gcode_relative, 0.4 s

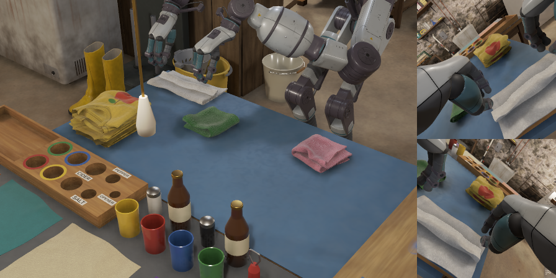R 885 -221 885, 15 -1 -99, 98 13 15, 7, tips 22 46 152, 30 72 153, 6 75 153. L 880 -22 887, 15 0 -99, -98 15 -15, 12, tips 22 -42 153, 30 -75 154, 6 -74 154. Base. Camera 2213 1158 1805, -63 -55 -55, -65 76 -3

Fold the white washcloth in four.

T1 G91 G1 X1.5 Y0.6 Z0.7 A-0.2 B0.6 C0.0 S4.5
T1 M100 (thumb) 0.9 7.9 -2.6
T1 M100 (index) 0.0 -3.6 -1.4
T1 M100 (middle) 0.0 -1.1 -1.3
T2 G91 G1 X2.0 Y0.4 Z-0.2 A0.1 B0.8 C0.0 S9.7
T2 M100 (thumb) 0.2 -1.8 -0.3
T2 M100 (index) -0.5 0.2 0.1
T2 M100 (middle) 0.0 0.8 0.0
